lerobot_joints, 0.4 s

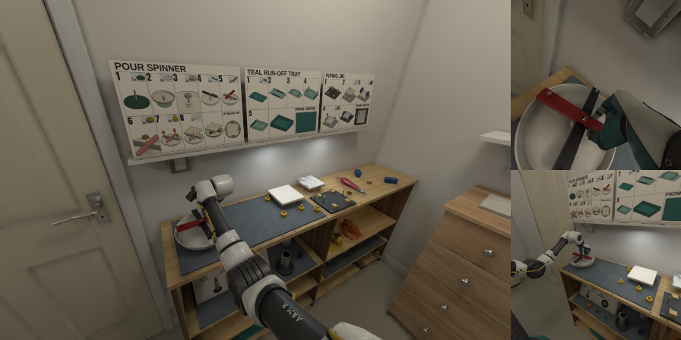R joints 54 7 62 10 -78 2, 689 -280 92, -2 10 -100, 100 -5 -2, 8, tips 15 30 124, 15 63 125, 7 45 62, -10 43 56, -22 42 51. Torso joints 345. Base. Head -38 24. Camera 86 -61 617, 71 -56 -44, -61 -79 2
{"j1.pos": 54.5, "j2.pos": 7.1, "j3.pos": 61.6, "j4.pos": 9.5, "j5.pos": -78.1, "j6.pos": 1.6, "grip.pos": 9, "thumb_x.pos": 14.7, "thumb_y.pos": 30.3, "thumb_z.pos": 124.0, "index_x.pos": 15.2, "index_y.pos": 62.9, "index_z.pos": 125.1, "middle_x.pos": 6.7, "middle_y.pos": 44.6, "middle_z.pos": 62.3, "ring_x.pos": -9.9, "ring_y.pos": 43.2, "ring_z.pos": 55.6, "little_x.pos": -21.9, "little_y.pos": 42.2, "little_z.pos": 50.9, "t1.pos": 344.9, "forward.pos": 0.0, "left.pos": 0.0, "turn_left.pos": 0.0, "pan.pos": -37.5, "tilt.pos": 24.0}

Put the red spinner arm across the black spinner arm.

{"j1.pos": 54.5, "j2.pos": 6.7, "j3.pos": 60.8, "j4.pos": 8.2, "j5.pos": -77.3, "j6.pos": 3.3, "grip.pos": 0, "thumb_x.pos": 18.1, "thumb_y.pos": 57.8, "thumb_z.pos": 112.8, "index_x.pos": 20.2, "index_y.pos": 35.2, "index_z.pos": 113.3, "middle_x.pos": 6.7, "middle_y.pos": 44.1, "middle_z.pos": 62.6, "ring_x.pos": -10.2, "ring_y.pos": 42.6, "ring_z.pos": 55.8, "little_x.pos": -21.5, "little_y.pos": 42.3, "little_z.pos": 51.0, "t1.pos": 344.9, "forward.pos": 0.1, "left.pos": -0.2, "turn_left.pos": 0.0, "pan.pos": -37.5, "tilt.pos": 24.0}
